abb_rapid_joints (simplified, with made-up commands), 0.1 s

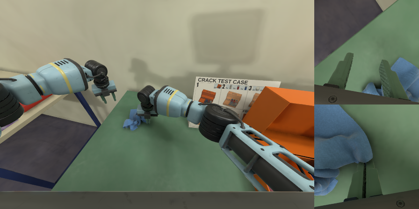R joints 90 -5 -84 53 72 -84 59, 540 54 29, 1 3 -100, -1 -100 -3, 2. L joints 109 35 -101 68 -91 78 -121, 624 287 127, 12 5 -99, 43 -91 1, 44. Torso joints 476. Base. Head 0 44. Camera 148 0 550, 72 0 -70, 0 -100 0
T_ROB_R: MoveAbsJ [89.6,-4.8,-84.0,53.3,72.2,-84.0,58.6], v10, fine, tool0;
T_ROB_R: g_MoveTo 1.8;
T_ROB_L: MoveAbsJ [109.5,34.6,-100.9,68.1,-90.9,77.7,-120.8], v10, fine, tool0;
T_ROB_L: g_MoveTo 43.7;
Set_torso [475.9];
Set_base [0.0,0.0,0.0];
Set_head [0.1,44.0];

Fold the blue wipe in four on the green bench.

T_ROB_R: MoveAbsJ [90.0,-4.1,-84.6,54.1,73.1,-84.0,51.8], v40, fine, tool0;
T_ROB_R: g_MoveTo 0.0;
T_ROB_L: MoveAbsJ [108.9,32.5,-100.9,65.3,-90.2,79.0,-112.1], v150, fine, tool0;
Set_head [0.1,44.1];
